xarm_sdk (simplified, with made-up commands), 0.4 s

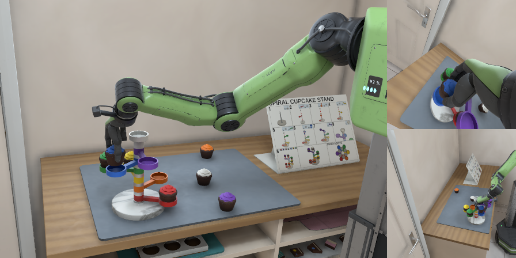R 475 -541 224, 0 0 -100, -15 -99 0, 44, tips 15 15 125, 23 74 126, 6 74 126, -10 41 59. Base. Camera 849 431 671, -52 -79 -34, -85 53 5
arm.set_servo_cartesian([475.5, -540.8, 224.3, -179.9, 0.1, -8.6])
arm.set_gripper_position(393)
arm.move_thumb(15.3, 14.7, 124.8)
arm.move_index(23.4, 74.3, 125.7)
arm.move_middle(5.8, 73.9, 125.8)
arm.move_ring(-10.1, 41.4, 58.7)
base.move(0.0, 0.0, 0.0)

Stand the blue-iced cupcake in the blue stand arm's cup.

arm.set_servo_cartesian([475.7, -540.7, 202.3, -179.9, 0.1, -6.4])
arm.set_gripper_position(266)
arm.move_thumb(15.3, 20.1, 124.5)
arm.move_index(23.0, 72.6, 125.1)
arm.move_middle(5.8, 70.9, 125.1)
arm.move_ring(-10.0, 41.5, 58.6)
base.move(0.2, 0.0, 0.0)
